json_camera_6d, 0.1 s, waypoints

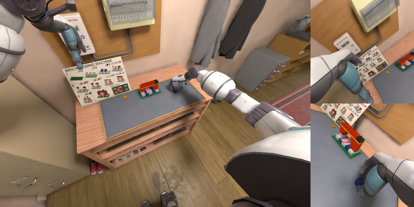R 176 -126 968, -1 62 78, -74 -53 41, 43, tips 21 26 153, 34 90 155, 9 89 155. L -324 -204 478, 0 62 78, 33 74 -59, 119, tips 22 14 152, 30 -130 154, 6 -130 154. Camera 1497, 0 -62 -78
{"right": {"position": [0.176, -0.126, 0.968], "rotation": [-0.668, 0.577, -0.470, -0.744, -0.528, 0.410], "gripper": 0.043, "thumb": [0.021, 0.026, 0.153], "index": [0.034, 0.090, 0.155], "middle": [0.009, 0.089, 0.155]}, "left": {"position": [-0.324, -0.204, 0.478], "rotation": [0.943, -0.261, 0.205, 0.332, 0.736, -0.590], "gripper": 0.119, "thumb": [0.022, 0.014, 0.152], "index": [0.030, -0.130, 0.154], "middle": [0.006, -0.130, 0.154]}}

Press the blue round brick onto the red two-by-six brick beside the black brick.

{"right": {"position": [0.175, -0.117, 0.979], "rotation": [-0.669, 0.577, -0.469, -0.744, -0.528, 0.410], "gripper": 0.030, "thumb": [0.022, 0.038, 0.151], "index": [0.033, 0.084, 0.154], "middle": [0.009, 0.083, 0.153]}, "left": {"position": [-0.324, -0.203, 0.478], "rotation": [0.944, -0.260, 0.206, 0.331, 0.739, -0.587], "gripper": 0.119, "thumb": [0.022, 0.014, 0.152], "index": [0.030, -0.130, 0.154], "middle": [0.006, -0.130, 0.154]}}
